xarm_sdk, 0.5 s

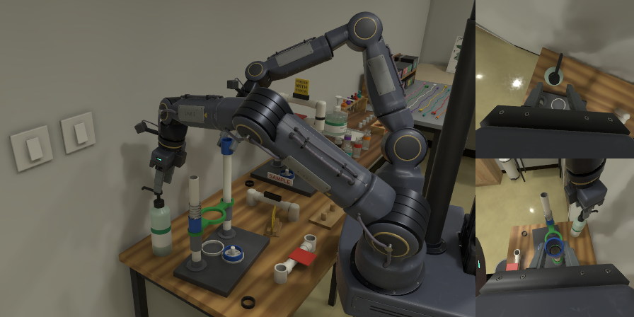R 522 -29 322, 17 65 -74, 97 -25 0, 33. L 661 95 232, 24 1 -97, 4 -100 0, 47. Base. Camera 106 974 791, 32 -84 -43, -93 -36 1
right.set_servo_cartesian([522.1, -29.0, 321.9, -179.8, -42.4, 75.4])
right.set_gripper_position(253)
left.set_servo_cartesian([661.3, 95.4, 232.2, 179.8, -13.9, 2.3])
left.set_gripper_position(363)
base.move(0.0, 0.0, 0.0)

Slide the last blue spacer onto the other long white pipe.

right.set_servo_cartesian([521.6, -28.2, 314.3, -179.7, -42.4, 75.4])
right.set_gripper_position(165)
left.set_servo_cartesian([661.4, 95.6, 232.1, 179.8, -13.9, 2.3])
base.move(0.0, 0.1, 0.0)
